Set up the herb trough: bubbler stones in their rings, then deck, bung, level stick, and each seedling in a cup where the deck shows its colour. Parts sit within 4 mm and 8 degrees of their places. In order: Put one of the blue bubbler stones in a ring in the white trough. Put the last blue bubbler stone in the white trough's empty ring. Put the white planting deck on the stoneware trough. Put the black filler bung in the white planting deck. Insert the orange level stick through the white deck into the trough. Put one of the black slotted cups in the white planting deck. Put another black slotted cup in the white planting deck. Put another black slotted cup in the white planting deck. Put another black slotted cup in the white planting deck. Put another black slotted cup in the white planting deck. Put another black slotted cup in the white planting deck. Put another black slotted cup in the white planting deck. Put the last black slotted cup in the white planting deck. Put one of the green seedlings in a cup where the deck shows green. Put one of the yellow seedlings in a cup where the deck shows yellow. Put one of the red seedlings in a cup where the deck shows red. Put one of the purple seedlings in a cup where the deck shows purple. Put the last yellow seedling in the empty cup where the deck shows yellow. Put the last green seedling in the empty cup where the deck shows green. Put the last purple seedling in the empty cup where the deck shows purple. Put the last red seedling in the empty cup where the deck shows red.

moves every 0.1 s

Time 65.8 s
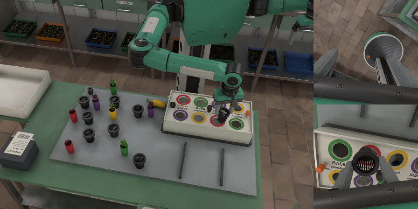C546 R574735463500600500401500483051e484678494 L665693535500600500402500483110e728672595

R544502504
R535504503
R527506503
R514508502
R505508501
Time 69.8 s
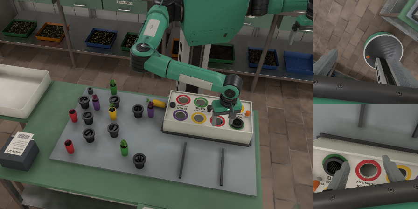C546 R568744455500600500401500483067e483683494 L664693535500600500402500483110e728672595

R448500481
R448502481e470499510
R448503480
R448503480
R448504481
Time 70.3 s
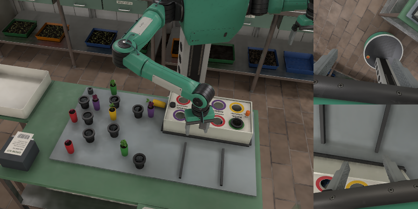C546 R539746444499600500401499483067e465683500 L665693535500600500402500483110e728671595

R448503480
R448504481500500499500
R449505481
R448505481
R449504481
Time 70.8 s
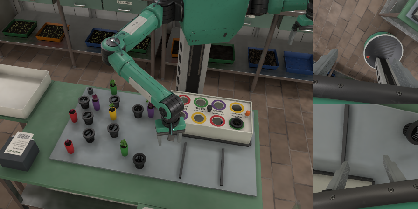C546 R510749433500600501402500483067e454685506 L664693535500600500402500483110e728671595

R450505481
R452506481
R457506483
R465507487499500500500
R477508492
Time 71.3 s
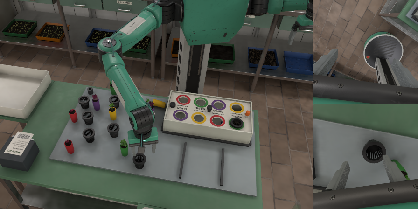C546 R485753423500600501402500483067e450688509 L664693535500600500402500483110e728671595

R488509496
R496508499
hold
hold
hold
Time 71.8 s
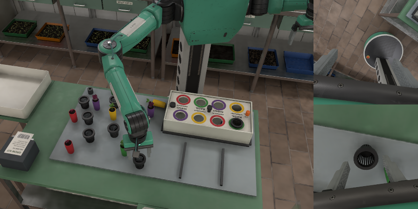C546 R482756421500600500402500483067e451689509 L664693535500600500402500483110e728671595

hold
hold
hold
R501499501
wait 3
R500505502
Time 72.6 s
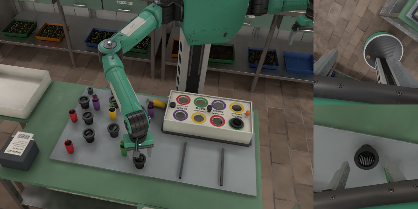C546 R483756421500600500402500483067e451689509 L664693535500600500402500483110e728671595

R499511503
R499513502e503504498
R499510501e504502497
R500506501
hold
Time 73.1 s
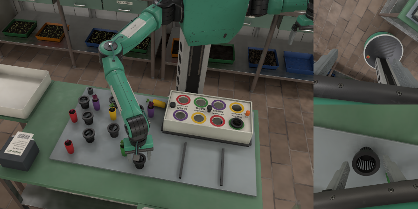C546 R482762422500600500402500483067e451691508 L664693535500600500402500483110e727672595

R500501502
R500499501500500500482
hold
R500499501
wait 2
R500499501500500500496
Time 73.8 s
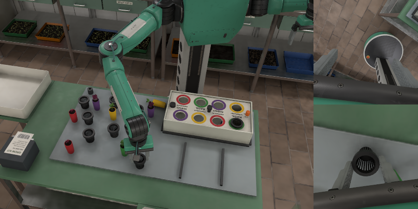C546 R482762422500600500402500483052e451691508 L664693535500600500402500483110e727672595

hold
hold
R503491503
R508484506
R518480513
R529480519
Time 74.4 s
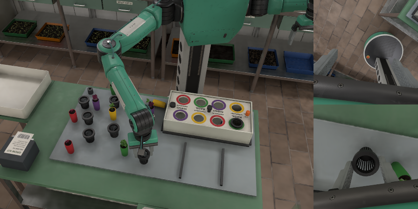C546 R488756425500600500402500483052e449689509 L664693535500600500402500483110e727672595

R537480524
R541481526
R542481527
R543482527
R543483527
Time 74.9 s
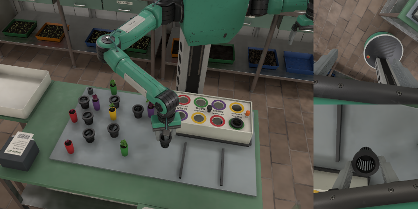C546 R512746439500600500401500483052e449685509 L664693535500600500402500483110e728672595

R544483527e512491492
R543483527500500501500e514489491
R543483527
R542483527
R543483527
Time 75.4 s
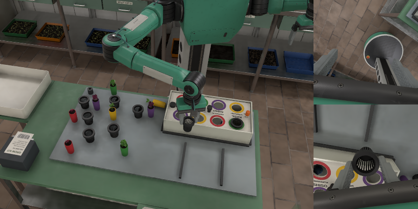C546 R536737454499600499401499483052e456680505 L665693535500600500402500483110e728672595

R543484527
R543485527
R543488527e528490488
R543490528e531490488
R543493528
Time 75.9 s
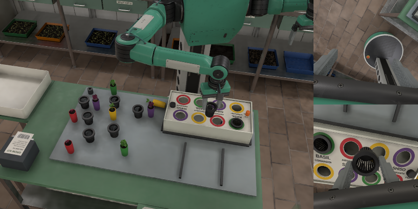C546 R561730469499600499401499483052e471675499 L665693535500600500402500483110e727672595

R544496528
R545502528
R544506527
R541509526
R538510524500500500500
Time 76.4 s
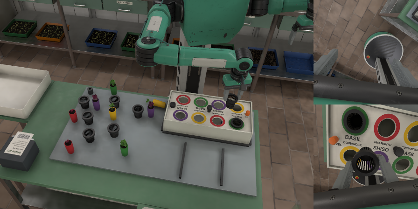C546 R585733483500600500401500483052e491675493 L665693535500600500402500483110e727672595

R531511520
R523511516
R513511509
R505510504
hold
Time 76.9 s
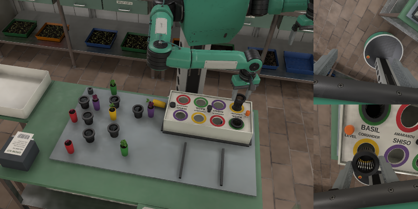C546 R595739489500600500401500483052e502678492 L665693535500600500402500483110e727672594

R499501501
hold
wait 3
R497499500
hold
hold
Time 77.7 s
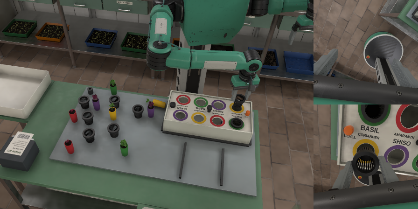C546 R595739489500600500401500483052e502678492 L665693535500600500402500483110e727672594

hold
R498504501
R498509501
R498513501
R499515500
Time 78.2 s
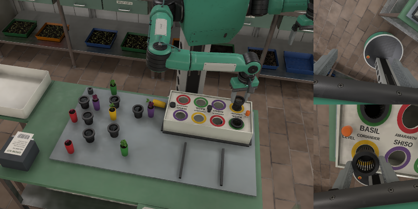C546 R594743489500600500401500483052e501681491 L665693535500600500402500483110e727672594

R499517500
R499518501
R499515501
R499511501
R498507501
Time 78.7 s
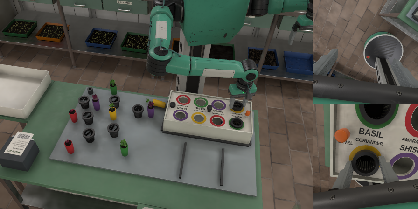C546 R594752489500600500401500483052e502685491 L665693535500600500402500483110e727672594

R498504501
hold
hold
R499500501500500500512
hold
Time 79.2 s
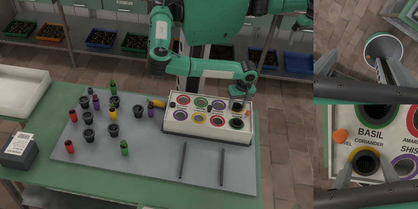C546 R594753489500600500401500483064e502686491 L665693535500600500402500483110e727672594

hold
hold
R498495501
R497486501
R489479501
R477478502500498500500
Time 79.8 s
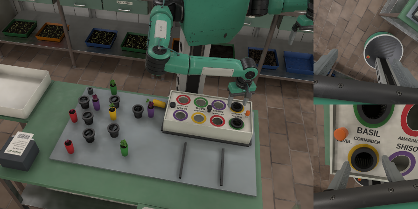C546 R592748489500600500401500483064e499683491 L665693535500600500402500483110e727672594

R465480502500497500500
R455484502500496500500e460490507
R450489502500495500504e452491511
R448493502500494500500
R447496503501494501500
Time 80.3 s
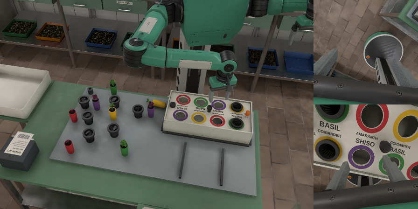C546 R568741489500600499403500474068e476679496 L665693535500600500402500483110e727673594

R448495502501493500500
R448497503500493500500
R448497503500493500500
R448497502500492500500e457500528
R447497502500492501500e457499531
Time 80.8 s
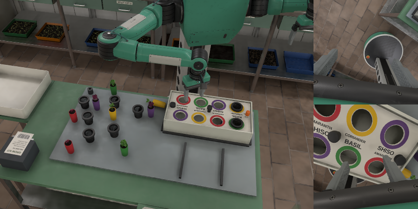C546 R540739490500600499408500461068e448679510 L665693535500600500402500483110e727672594

R447497502500493501500e459499534
R449498503501493500500
R449497502501492500500
R448496502500493500500
R448497502500493500500
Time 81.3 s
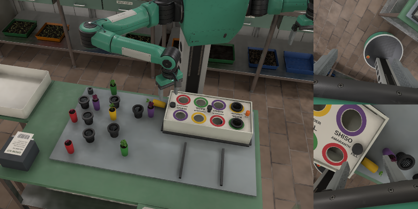C546 R510738491500600500414500448068e427681532 L664693535500600500402500483110e727672594

R449497502500494500500
R450499502500495500500
R452505502500495501500
R458514502500496501500
R468524502500497500500
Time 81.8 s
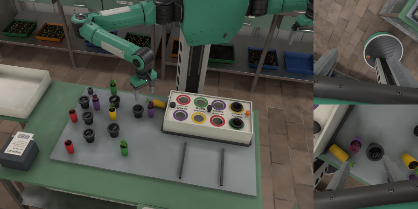C546 R484740491500600500420500440068e414684553 L664693535500600500402500483110e727672594

R479529501
R490529501
R496524500e499501499
R499517501e501500497
R501509501e501500496
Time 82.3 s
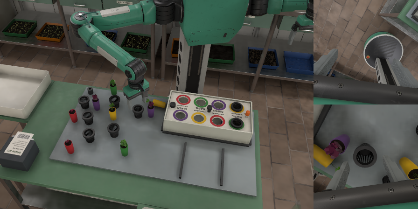C546 R477754491500600500421500439068e413686557 L664693535500600500402500483110e727672594

Re501500497
R500500501
hold
R500499501
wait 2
R502499501
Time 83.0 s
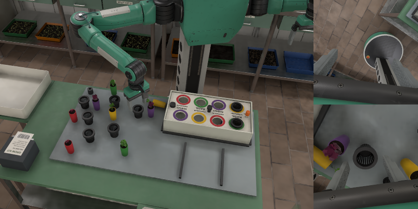C546 R477755491500600500421500439068e413686557 L664693535500600500402500483110e727672594

hold
hold
hold
R500504501
R500510502
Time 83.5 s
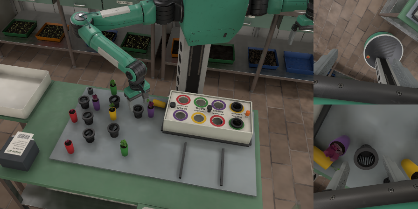C546 R478756491500600500421500439068e413686556 L664693535500600500402500483110e727672594

R500512501
R500510501
R500507501
R500503501
hold
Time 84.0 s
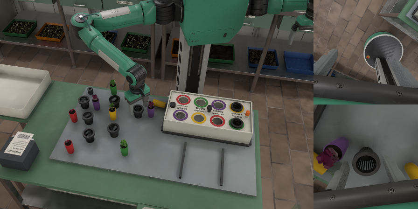C546 R478761492500600500421500439068e413687556 L664693535500600500402500483110e727672594

hold
R500499501500500500482
hold
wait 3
R500499501500500500496
hold
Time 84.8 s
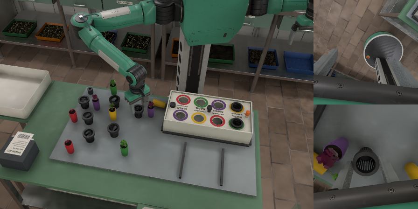C546 R478761492500600500421500439052e413687556 L664693535500600500402500483110e727672594

hold
R500490501
R500478501
R501466501
R502458501
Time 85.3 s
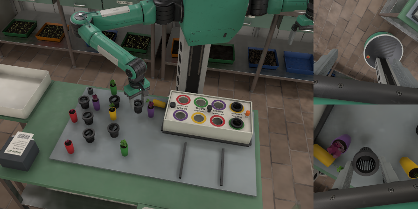C546 R478750491500600500421500439052e413686557 L664693535500600500402500483110e727672594

R506452500
R511450499
R518457497500502500500e508490482
R525466495500503500500e511487475
R534479492500504501500
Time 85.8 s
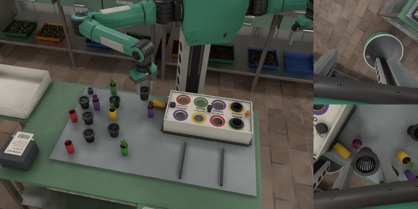C546 R488728489500600500419500442052e416681550 L664693535500600500402500483110e727672594

R541491490500505501500
R547498489500507500500
R550500488500509499500
R551500488500509500500
R551500488499509500500
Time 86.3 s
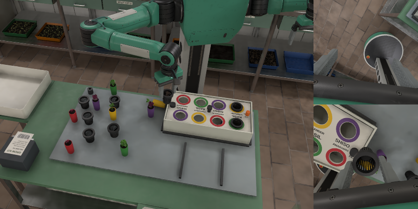C546 R515727482499600500411499454052e431677527 L664693535500600500402500483110e727672594

R552501487499510500500e538491461
R552501487500510499500
R552500488500510499500
R551500488499509500500
R550501487499508500500
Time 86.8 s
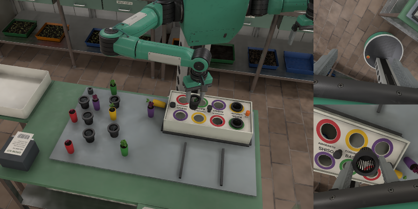C546 R544728475499600500404499472052e454674507 L665693535500600500402500483110e727672594

R550503488499508500500
R548507489499507500500
R544511489500506499500
R533515491500504499500
R521518495499502499500e523506492
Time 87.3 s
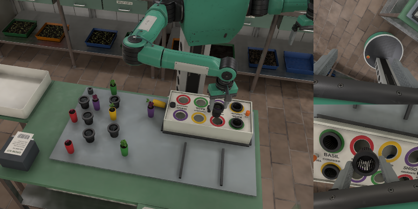C546 R568734469499600501402499482052e477676496 L665693535500600500402500483110e727672595

R510516498
R502512500
R499507501500500500500
hold
hold
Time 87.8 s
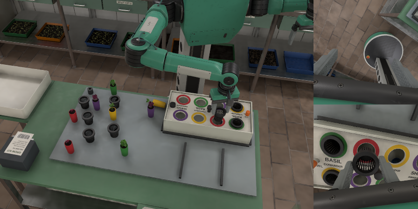C546 R569739468500600500401500483052e480678495 L665693535500600500402500483110e727672595

hold
hold
hold
R498499501
R497499501
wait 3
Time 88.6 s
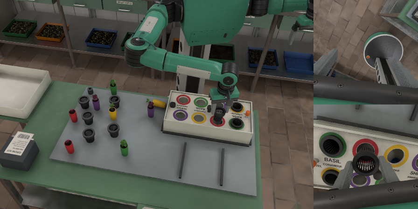C546 R569739468500600500401500483052e480678495 L665693535500600500402500483110e728672595

R499504500
R499508500
R499512500
R499515500
R499518501
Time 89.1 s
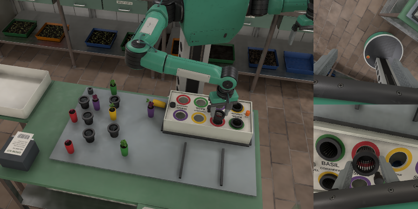C546 R569745468500600500401500483052e480680495 L665693535500600500402500483110e728672595

R499519501
R499515501
R499511501
R499507501
R499503501
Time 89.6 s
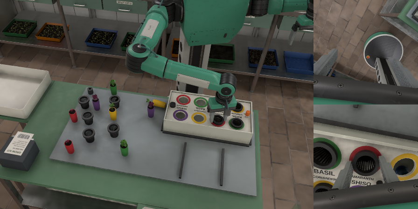C546 R569753468500600500402500483052e481685495 L665693535500600500402500483110e728672595

hold
R498500501
hold
hold
R499500501500500500511
hold
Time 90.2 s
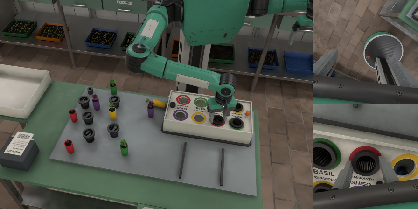C546 R569753468500600500401500483053e480685495 L665693535500600500402500483110e728672595

hold
hold
R498498500
R496491500
R492484501
R481482501
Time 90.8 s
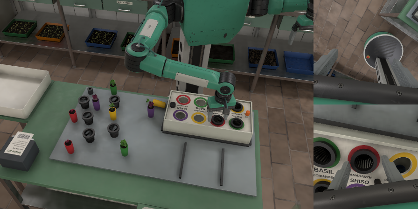C546 R568751468500600500401500483063e479683495 L665693535500600500402500483110e728672595

R468485500
R457489499
R450492499500500500504
R447495498e460495520
R448497498
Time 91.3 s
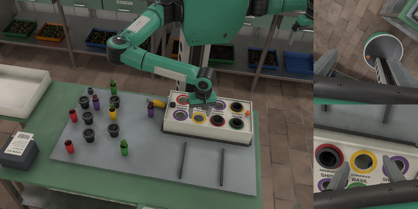C546 R544744467500600500402500483067e459680504 L664693535500600500402500483110e727672595

R449498499
R449499499
R448500498
R448501499
R448502499500500500500
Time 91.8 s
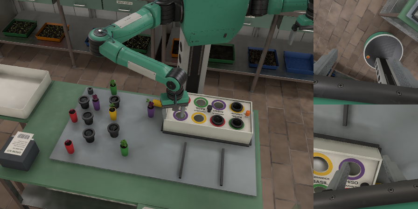C546 R515744465500600500402500483067e439681518 L664693535500600500402500483110e728672595

R449502498e475500526
R449503498
R450504499
R449505499500500500500
R449505498
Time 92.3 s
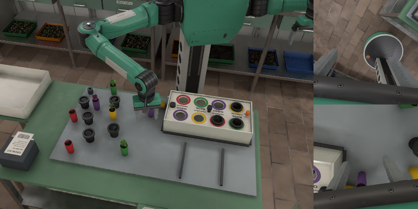C546 R486747464500600500402500483067e425683534 L664693535500600500402500483110e727672594

R450506498
R450507498e488500520
R452507498
R457507499
R464508500
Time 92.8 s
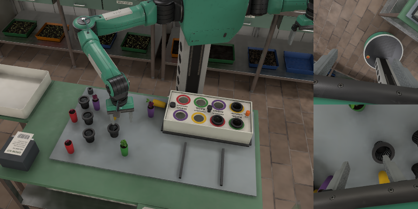C546 R460751463500600500402500483067e418684545 L664693535500600500402500483110e728672595

R472508499
R484509499
R494509501
R499505501
hold
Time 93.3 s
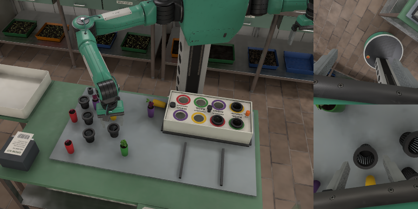C546 R451756462499600500402499483067e417686548 L664693535500600500402500483110e728672595

hold
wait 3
R502498501
hold
hold
hold
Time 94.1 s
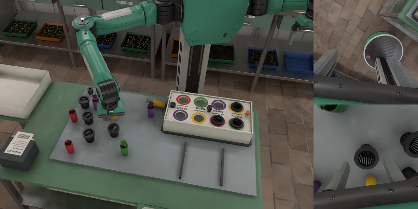C546 R452755462499600500402499483067e417685547 L664693535500600500402500483110e728672595

R500505502
R499511502
R499512501
R500510501
R501507501
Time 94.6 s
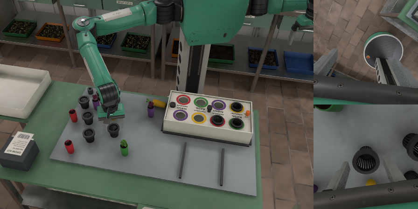C546 R451761462499600500402499483067e417687547 L664693535500600500402500483110e728672595

R500503501
R500500501
hold
R500499501500500499482
hold
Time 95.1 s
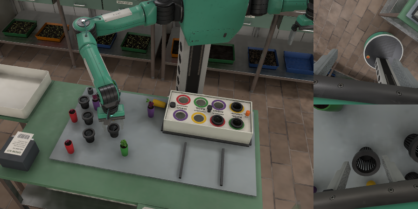C546 R451762462500600500402500483055e417687547 L664693535500600500402500483110e728672595

hold
hold
hold
hold
R504490502
R509480504
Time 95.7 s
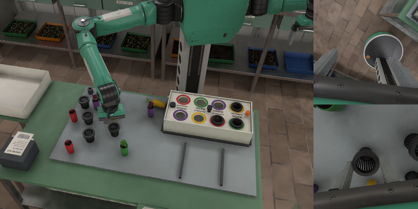C546 R452759462500600500402500483052e417687547 L664693535500600500402500483110e728672595

R518472506
R528468508
R536465510500500501500
R540465511e506490490
R542467512e507490487
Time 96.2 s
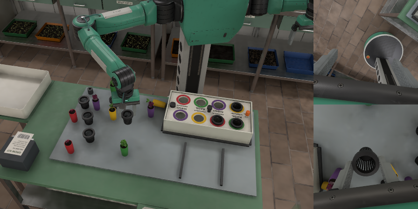C546 R470741467499600500401499483052e418683545 L664693535500600500402500483110e728672595

R544469512e509491484
R546473513e512492480
R548476513e514490478
R549481513
R550486514
